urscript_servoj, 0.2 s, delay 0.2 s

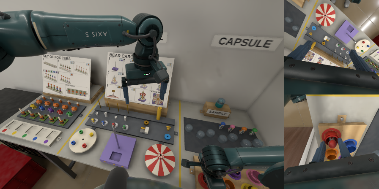R joints 39 71 -90 135 -140 85 -6, 212 -307 54, -4 -26 -97, 98 -18 1, 35. L joints 111 1 -96 83 -69 87 -100, 409 -76 361, 0 0 -100, 0 100 0, 110. Torso joints 495. Base. Head -10 40. Camera 113 -15 629, 75 -13 -64, -17 -98 0
servoj([0.6819, 1.2324, -1.5770, 2.3505, -2.4518, 1.4794, -0.1017]) # right
rq_move(173) # right
servoj([1.9340, 0.0228, -1.6727, 1.4526, -1.1988, 1.5262, -1.7386]) # left
rq_move(0) # left
set_torso([0.495])
set_base([0.000, 0.000, 0.0000])
set_head([-0.1742, 0.6981])

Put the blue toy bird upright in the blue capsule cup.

servoj([0.7088, 1.2682, -1.5533, 2.3906, -2.4091, 1.5009, -0.1200]) # right
set_head([-0.1762, 0.6979])
